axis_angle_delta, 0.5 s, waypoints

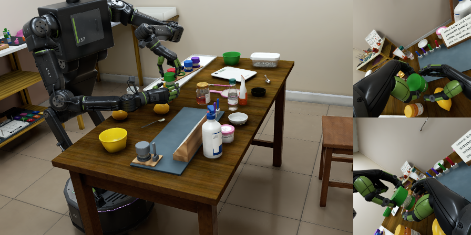R 447 143 894, -26 97 1, 97 26 0, 66, tips 15 6 125, 21 87 125, 4 87 125, -12 87 122, -28 88 109. L 441 160 940, -1 0 -100, -87 -50 0, 44, tips 17 -16 125, 25 -76 125, 6 -75 125, -10 -43 56, -22 -42 51. Base. Camera 1545 -991 1514, -61 65 -45, 75 65 -9

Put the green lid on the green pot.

right position: -0.1 -0.1 0.1; gripper: 6.7; thumb: 0.0 0.0 0.0; index: 0.0 0.0 0.1; middle: 0.0 0.0 0.0; ring: 0.0 0.0 0.0; little: 0.0 0.1 0.0
left position: -0.2 0.1 -0.1; gripper: 2.9; thumb: 0.1 -3.7 -1.1; index: -0.3 1.9 -0.4; middle: 0.0 1.8 -0.6; ring: 0.0 0.0 0.0; little: 0.0 0.0 0.0
base: 0.0 0.0 0.0
